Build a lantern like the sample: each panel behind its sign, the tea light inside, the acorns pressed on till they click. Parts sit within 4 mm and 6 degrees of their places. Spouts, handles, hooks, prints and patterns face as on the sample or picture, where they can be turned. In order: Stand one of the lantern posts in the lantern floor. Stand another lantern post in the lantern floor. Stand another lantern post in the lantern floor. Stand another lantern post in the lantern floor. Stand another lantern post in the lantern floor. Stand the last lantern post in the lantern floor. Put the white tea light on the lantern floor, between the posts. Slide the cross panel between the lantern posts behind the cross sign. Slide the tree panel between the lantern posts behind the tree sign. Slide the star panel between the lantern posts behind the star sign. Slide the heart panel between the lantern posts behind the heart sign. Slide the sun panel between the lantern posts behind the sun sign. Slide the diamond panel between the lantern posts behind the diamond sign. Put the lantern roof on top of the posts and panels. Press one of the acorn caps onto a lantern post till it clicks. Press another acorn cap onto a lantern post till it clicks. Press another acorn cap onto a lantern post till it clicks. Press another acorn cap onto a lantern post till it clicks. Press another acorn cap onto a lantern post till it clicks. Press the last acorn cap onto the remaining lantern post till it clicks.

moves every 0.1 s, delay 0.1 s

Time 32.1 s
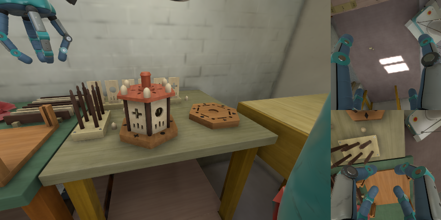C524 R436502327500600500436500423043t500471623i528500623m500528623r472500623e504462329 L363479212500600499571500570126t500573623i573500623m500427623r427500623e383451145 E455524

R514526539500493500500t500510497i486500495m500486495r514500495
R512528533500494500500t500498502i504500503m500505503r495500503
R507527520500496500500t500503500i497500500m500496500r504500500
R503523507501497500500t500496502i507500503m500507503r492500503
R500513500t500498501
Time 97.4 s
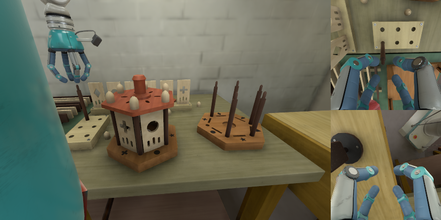C524 R607503220500600500443500582039t500474623i526500623m500526623r474500623e607458145 L430518352496600495574500433036t500525623i524500623m500476623r476500623e384434300 E552524

L496502500
L495503501
hold
hold
L497510500t500498500i498500500m500502500r502500500
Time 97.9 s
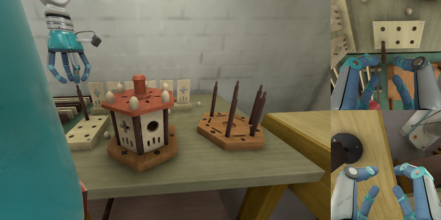C524 R607503220500600500443500582039t500474623i526500623m500526623r474500623e607458145 L429518352496600495574500433036t500525623i525500623m500475623r475500623e384434300 E552524

L498519501500499500500t500495500i495500500m500505500r505500500
L498523501i494500500m500506500r506500500
L498523502t500495500i494500500m500506500r506500500
L498520501t500495500i494500500m500506500r506500500
L498516501t500495500i494500500m500506500r506500500
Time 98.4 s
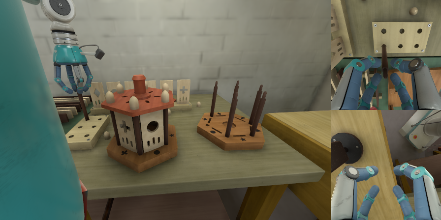C524 R607503220500600500443500582039t500474623i526500623m500526623r474500623e607458145 L429528352496600495575500434025t500519623i519500623m500481624r481500624e386435305 E552524

L498509501t500495500i494500500m500506500r506500500
Lt500495500i494500499m500506499r506500499
Lt500495500i494500499m500506499r506500499
Lt500495500i494500500m500506500r506500500
Li499500500m500503500r501500500
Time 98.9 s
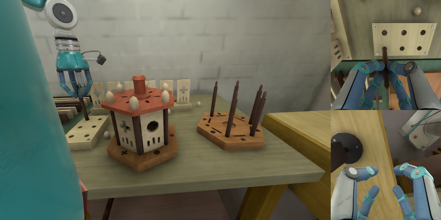C524 R607503220500600500443500582039t500474623i526500623m500526623r474500623e607458145 L429531353496600495575500434010t500512623i512500623m500488623r488500623e387435308 E552524

Lt500494496i490500494m500510494r510500494
Lt500488492i481500487m500519487r519500487
L497500500t500483488i475500482m500525481r525500482
L497492499m500523483
L499483500500501500500t500484490i477500484
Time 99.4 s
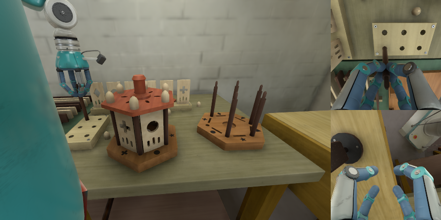C524 R607503220500600500443500582039t500474623i526500623m500526623r474500623e607458145 L429530353496600495575500434006t500510622i510500622m500491622r490500622e387435307 E552524

L505472502500503500500r523500484
L513467506500507500500e504510519
L528473512500510500500
L540483517500513500500
L547491517500514500500
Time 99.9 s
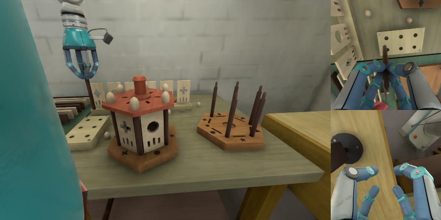C524 R607503220500600500443500582039t500474623i526500623m500526623r474500623e607459145 L440515357495600496566500425006t500510622i510500622m500491622r490500622e386437307 E552524

L549495514500514500500
L549496510500514500500
L550496507500514499500
L550497504501514499500
L551497502501514500500
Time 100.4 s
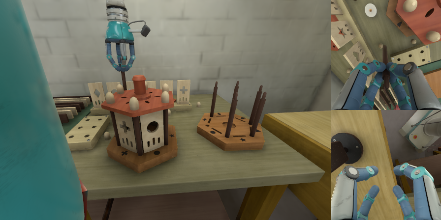C524 R607503220500600500443500582039t500474623i526500623m500526623r474500623e607458145 L468512362494600497544500410006t500510622i510500622m500491622r490500622e399445329 E552524

L551497498500514500500
L551497494500514499500
L550497491500514499500e564521531
L550496488500514500500e566516525
L549496484501514500500
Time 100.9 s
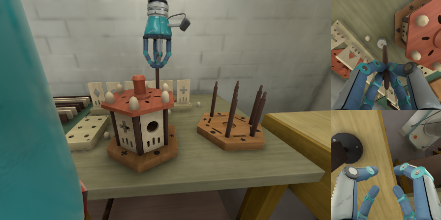C525 R607503220500600500443500582039t500474623i526500623m500526623r474500623e607458144 L497510359493600498518500402006t500510622i510500622m500491622r490500622e421454345 E552524

L548497481501514499500
L547498479500514499500
L546500476500514500500
L543505474500514500500
L538510475500512500500
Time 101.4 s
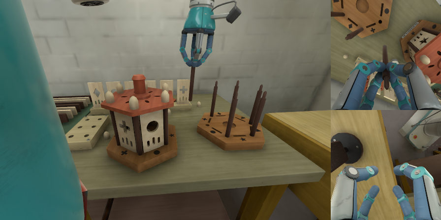C525 R607503220500600500443500582039t500474623i526500623m500526623r474500623e607458144 L524508348493600501491501400006t500510622i510500622m500491622r490500622e448458350 E552524

L524516484500509500500
L509519492500505500500
L500514498
hold
L498501499499500499500
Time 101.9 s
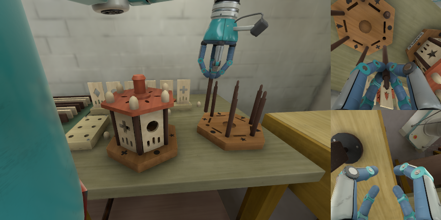C525 R607503220500600500443500582039t500474623i526500623m500526623r474500623e607458144 L534516342492600502480500402006t500510622i510500622m500491622r490500622e461463350 E552524

L498500499
L498501499
L499508495500500498500
L501516491499500497500
L500521493
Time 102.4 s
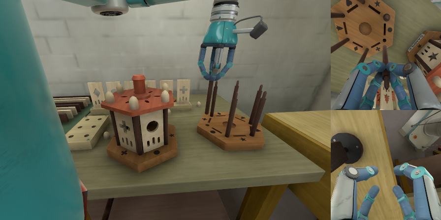C525 R607503220500600500443500582039t500474623i526500623m500526623r474500623e607458144 L534518341494600501480500402006t500510622i510500622m500491622r490500622e460464350 E552524

L500522496500500499500e515512498
L499517498500500499500
L498510499
L498508499
L498509499
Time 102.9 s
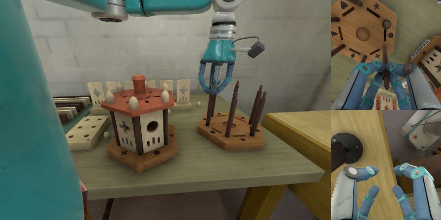C525 R607503220500600500443500582039t500474623i526500623m500526623r474500623e607458144 L534527339496600500480500402006t500510622i510500622m500491622r490500622e460467350 E552524

L498511499
L497514499
L497516500
L497515500
L497511499
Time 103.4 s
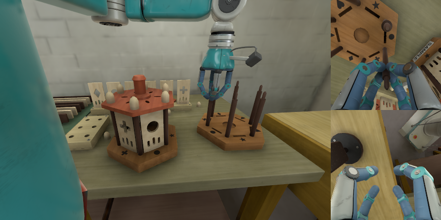C524 R607503220500600500443500582039t500474623i526500623m500526623r474500623e607458145 L534531340496600501480500402006t500510622i510500622m500491622r490500622e460470350 E552524

L497507499
hold
hold
L497505500t500488493i482500489m500517489r518500489
L498502500t500496498i494500497m500506497r507500497
